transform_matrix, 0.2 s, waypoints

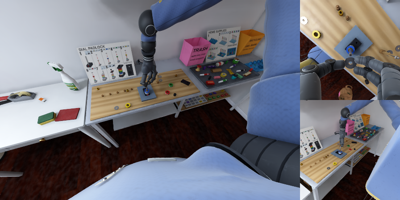R 652 -122 145, -1 1 -100, 72 -70 -1, 21, tips 0 -23 159, 15 20 160, -15 20 160. Base. Camera 130 -21 638, 60 -13 -79, -21 -98 0
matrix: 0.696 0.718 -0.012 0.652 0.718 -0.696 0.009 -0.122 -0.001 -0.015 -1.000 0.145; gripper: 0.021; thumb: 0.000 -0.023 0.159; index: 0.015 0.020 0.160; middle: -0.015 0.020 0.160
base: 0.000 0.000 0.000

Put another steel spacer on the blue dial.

matrix: 0.696 0.718 -0.011 0.660 0.718 -0.696 0.010 -0.114 -0.001 -0.015 -1.000 0.137; gripper: 0.006; thumb: 0.000 -0.020 0.157; index: 0.015 0.018 0.159; middle: -0.015 0.018 0.159
